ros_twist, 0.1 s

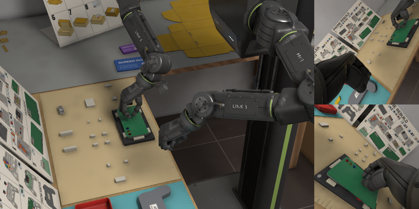R 438 -4 49, 0 0 -100, 100 -1 0, 4, tips 13 33 102, 19 50 104, 5 49 104, -8 33 54, -18 33 49. L 396 272 126, 0 0 -100, -92 39 0, 0, tips 18 -37 67, 14 -41 105, 5 -37 63, -9 -33 56, -19 -32 50. Base. Camera 749 1248 1084, -24 -75 -61, -95 31 0

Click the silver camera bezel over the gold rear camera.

right_twist: {linear: {x: 0.003, y: -0.017, z: 0.018}, angular: {x: 0.00, y: 0.00, z: 0.00}}
right_gripper: {position: 0.016}
right_thumb: {thumb_x: 0.000, thumb_y: 0.000, thumb_z: 0.000}
right_index: {index_x: 0.000, index_y: 0.000, index_z: 0.000}
right_middle: {middle_x: 0.000, middle_y: 0.000, middle_z: 0.000}
right_ring: {ring_x: 0.000, ring_y: 0.000, ring_z: 0.000}
right_little: {little_x: 0.000, little_y: 0.000, little_z: 0.000}
left_twist: {linear: {x: 0.000, y: 0.000, z: 0.000}, angular: {x: 0.00, y: 0.00, z: 0.00}}
left_gripper: {position: 0.000}
left_thumb: {thumb_x: 0.000, thumb_y: 0.000, thumb_z: 0.000}
left_index: {index_x: 0.000, index_y: 0.000, index_z: 0.000}
left_middle: {middle_x: 0.000, middle_y: 0.000, middle_z: 0.000}
left_ring: {ring_x: 0.000, ring_y: 0.000, ring_z: 0.000}
left_little: {little_x: 0.000, little_y: 0.000, little_z: 0.000}
cmd_vel: {linear: {x: 0.000, y: 0.000}, angular: {z: 0.00}}
